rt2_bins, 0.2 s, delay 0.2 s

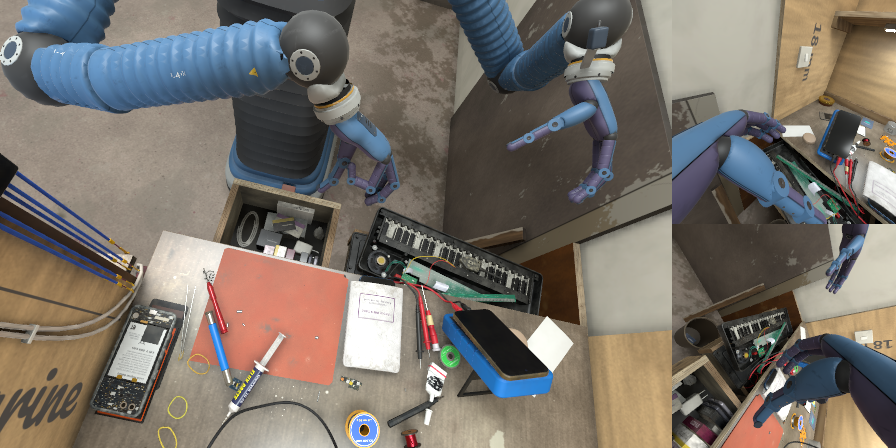R 601 233 145, 41 -2 -91, -7 100 -5, 69, tips 15 -2 143, 24 83 142, 6 82 142, -9 31 71. L 510 551 217, 66 -37 -65, -45 -89 5, 116, tips 15 27 139, 23 -111 142, 6 -111 142, -11 -111 137. Camera 887 181 669, -39 8 -92, -18 97 16

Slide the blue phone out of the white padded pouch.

0 128 144 117 102 117 164 134 128 131 128 128 126 128 128 125 128 128 128 128 128 128 128 128 128 128 0 128 128 128 128 128 128 128 128 128 128 128 128
